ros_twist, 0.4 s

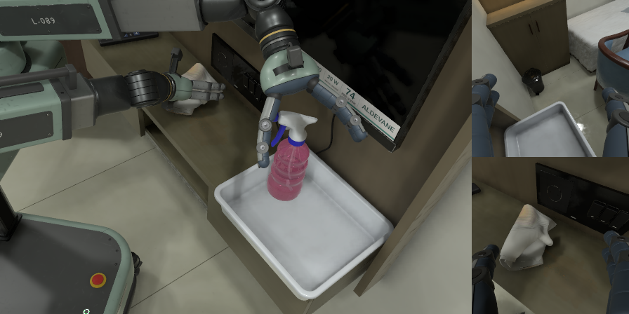R 433 314 851, 23 79 -57, 97 -21 11, 126, tips 0 -75 146, 12 74 147, -12 74 147. L 684 -25 1069, 42 -77 -48, -91 -34 -25, 126, tips 0 75 145, 12 -74 147, -12 -74 147. Camera 597 -493 1561, -3 65 -76, 99 14 8

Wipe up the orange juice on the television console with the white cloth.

right_twist: {linear: {x: 0.013, y: -0.037, z: 0.030}, angular: {x: -0.01, y: 0.00, z: -0.02}}
right_gripper: {position: 0.126}
right_thumb: {thumb_x: 0.000, thumb_y: 0.000, thumb_z: 0.000}
right_index: {index_x: 0.000, index_y: 0.000, index_z: 0.000}
right_middle: {middle_x: 0.000, middle_y: 0.000, middle_z: 0.000}
left_twist: {linear: {x: 0.000, y: 0.000, z: 0.000}, angular: {x: 0.00, y: 0.00, z: 0.00}}
left_gripper: {position: 0.126}
left_thumb: {thumb_x: 0.000, thumb_y: 0.000, thumb_z: 0.000}
left_index: {index_x: 0.000, index_y: 0.000, index_z: 0.000}
left_middle: {middle_x: 0.000, middle_y: 0.000, middle_z: 0.000}
